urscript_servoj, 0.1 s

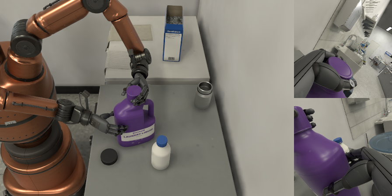R joints -35 106 46 63 -14 -21 17, 251 529 146, -46 81 -37, 87 50 0, 73, tips 13 -6 105, 18 80 105, 3 79 106, -10 76 103. L joints 100 35 14 102 81 82 -68, 242 570 274, 76 -64 -8, -64 -77 0, 36, tips 13 -14 105, 17 -71 107, 4 -55 105, -11 -63 102. Torso joints 235. Camera 953 620 1033, -68 1 -73, 1 100 1
servoj([-0.6187, 1.8579, 0.8019, 1.1010, -0.2504, -0.3602, 0.3050]) # right
rq_move(24) # right
set_thumb([0.013, -0.006, 0.105]) # right
set_index([0.018, 0.080, 0.105]) # right
set_middle([0.003, 0.079, 0.106]) # right
set_ring([-0.010, 0.076, 0.103]) # right
servoj([1.7488, 0.6029, 0.2359, 1.7778, 1.4149, 1.4238, -1.1856]) # left
rq_move(141) # left
set_thumb([0.013, -0.014, 0.105]) # left
set_index([0.017, -0.071, 0.107]) # left
set_middle([0.004, -0.055, 0.105]) # left
set_ring([-0.011, -0.063, 0.102]) # left
set_torso([0.235])

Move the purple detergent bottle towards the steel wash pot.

servoj([-0.6172, 1.8628, 0.8097, 1.0862, -0.2596, -0.3350, 0.3093]) # right
rq_move(71) # right
set_thumb([0.014, 0.036, 0.104]) # right
set_index([0.017, 0.057, 0.105]) # right
set_middle([0.003, 0.068, 0.106]) # right
set_ring([-0.011, 0.074, 0.104]) # right
servoj([1.7430, 0.6050, 0.2324, 1.7600, 1.3826, 1.4361, -1.1796]) # left
rq_move(188) # left
set_thumb([0.013, -0.041, 0.100]) # left
set_index([0.017, -0.058, 0.107]) # left
set_middle([0.004, -0.039, 0.098]) # left
set_ring([-0.011, -0.061, 0.102]) # left
